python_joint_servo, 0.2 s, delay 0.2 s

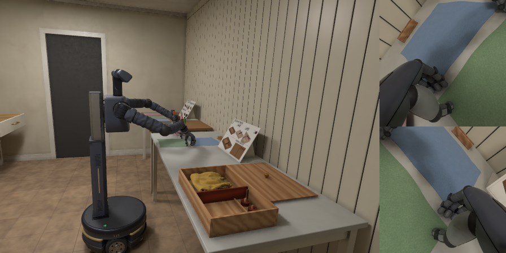R joints 64 11 -74 67 39 -61 45, 665 5 15, -1 0 -100, 97 25 -1, 28, tips 15 25 125, 21 68 125, 4 68 125, -13 69 122, -27 71 109. L joints 89 35 -119 65 100 -27 4, 690 235 15, -1 0 -100, -90 43 1, 28, tips 15 -25 124, 21 -68 125, 4 -68 125, -12 -69 122, -28 -71 109. Torso joints 662. Base. Camera -23 -1863 605, 34 92 -21, 94 -34 4
right.servo_j([1.124, 0.196, -1.300, 1.168, 0.674, -1.066, 0.780])
right.gripper.move(0.028)
right.move_thumb(0.015, 0.025, 0.125)
right.move_index(0.021, 0.068, 0.125)
right.move_middle(0.004, 0.068, 0.125)
right.move_ring(-0.013, 0.069, 0.122)
right.move_little(-0.027, 0.071, 0.109)
left.servo_j([1.553, 0.619, -2.076, 1.143, 1.745, -0.463, 0.062])
left.gripper.move(0.028)
left.move_thumb(0.015, -0.025, 0.124)
left.move_index(0.021, -0.068, 0.125)
left.move_middle(0.004, -0.068, 0.125)
left.move_ring(-0.012, -0.069, 0.122)
left.move_little(-0.028, -0.071, 0.109)
torso.move(0.662)
base.move(0.000, 0.000, 0.000)

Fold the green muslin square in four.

right.servo_j([1.121, 0.198, -1.301, 1.173, 0.670, -1.067, 0.784])
right.gripper.move(0.019)
right.move_thumb(0.015, 0.029, 0.124)
right.move_index(0.021, 0.063, 0.125)
right.move_middle(0.004, 0.063, 0.125)
right.move_ring(-0.013, 0.063, 0.122)
right.move_little(-0.027, 0.066, 0.109)
left.servo_j([1.550, 0.623, -2.077, 1.147, 1.742, -0.461, 0.063])
left.gripper.move(0.018)
left.move_thumb(0.015, -0.030, 0.124)
left.move_index(0.021, -0.064, 0.125)
left.move_middle(0.004, -0.063, 0.125)
left.move_ring(-0.012, -0.063, 0.122)
left.move_little(-0.028, -0.066, 0.109)
